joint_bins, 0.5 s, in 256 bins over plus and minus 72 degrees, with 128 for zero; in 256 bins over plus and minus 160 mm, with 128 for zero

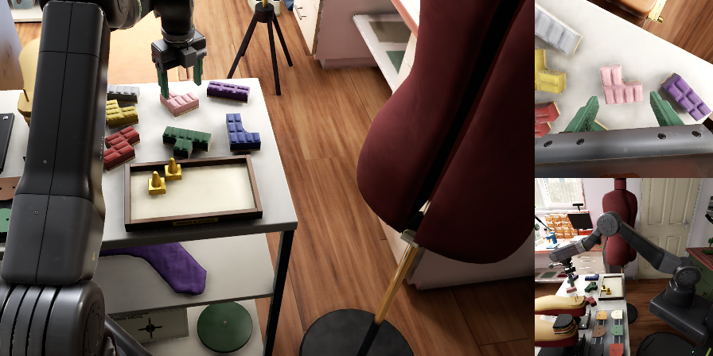R joints -38 65 46 0 70 -40, 645 372 64, 0 0 -100, 98 -22 0, 76. Torso joints 452. Base. Camera -17 -338 798, 57 38 -73, 62 -78 7

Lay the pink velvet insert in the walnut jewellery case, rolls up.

128 130 128 128 126 128 176 128 128 128 128
